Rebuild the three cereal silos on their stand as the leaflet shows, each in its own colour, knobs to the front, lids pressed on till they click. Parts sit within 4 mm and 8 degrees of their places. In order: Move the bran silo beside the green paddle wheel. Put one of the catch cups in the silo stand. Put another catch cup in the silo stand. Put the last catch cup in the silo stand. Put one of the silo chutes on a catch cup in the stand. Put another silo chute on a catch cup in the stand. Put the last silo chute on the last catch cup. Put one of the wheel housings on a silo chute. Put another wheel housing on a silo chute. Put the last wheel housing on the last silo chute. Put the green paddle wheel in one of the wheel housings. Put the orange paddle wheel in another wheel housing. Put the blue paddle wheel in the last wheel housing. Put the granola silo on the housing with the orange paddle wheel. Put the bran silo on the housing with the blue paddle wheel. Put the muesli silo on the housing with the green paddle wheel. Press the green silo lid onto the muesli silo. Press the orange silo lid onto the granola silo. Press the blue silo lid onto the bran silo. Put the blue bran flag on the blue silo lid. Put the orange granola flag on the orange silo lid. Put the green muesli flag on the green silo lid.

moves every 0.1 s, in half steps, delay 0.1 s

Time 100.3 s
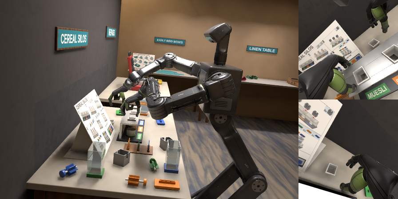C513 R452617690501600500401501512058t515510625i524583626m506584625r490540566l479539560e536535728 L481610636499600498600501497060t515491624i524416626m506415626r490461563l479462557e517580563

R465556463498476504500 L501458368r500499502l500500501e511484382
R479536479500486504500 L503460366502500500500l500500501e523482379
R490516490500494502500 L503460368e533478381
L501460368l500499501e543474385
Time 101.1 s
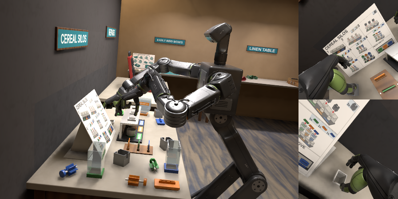C513 R445628683500600500400500496058t515510625i524583626m506584625r490540566l479539560e528543719 L480593579499600500600501497058t515490624i524417626m506417626r490460566l478461559e532571513

L501460366
L501458368
L501460368
L499462368
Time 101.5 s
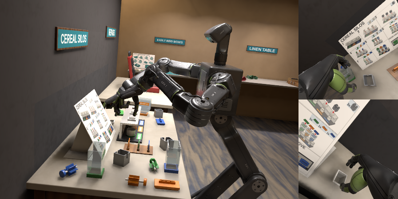C513 R445628683500600500400500496058t515510625i524583626m506584625r490540566l479539560e528544719 L480585550499600500600501497058t515490624i524417626m506417626r490460566l479461559e550562494

L499466374498500500500
L501472388
L502482420
L501492454
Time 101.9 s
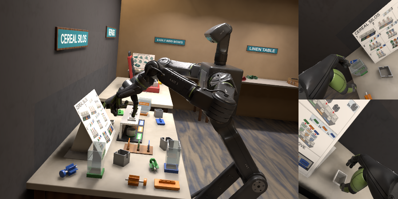C513 R445628683500600500400500496058t515510625i524583626m506584625r490540566l479539560e528544719 L480579526500600500600500497058t515490624i524417626m506417626r490460566l479461559e567553486

L502496480
hold
hold
hold
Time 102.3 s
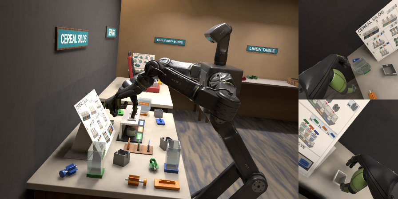C513 R445628683500600500400500496058t515510625i524583626m506584625r490540566l479539560e527544719 L480578519500600500600500497058t515490624i524417626m506417626r490460566l479461559e570552485

hold
hold
L502498506
hold
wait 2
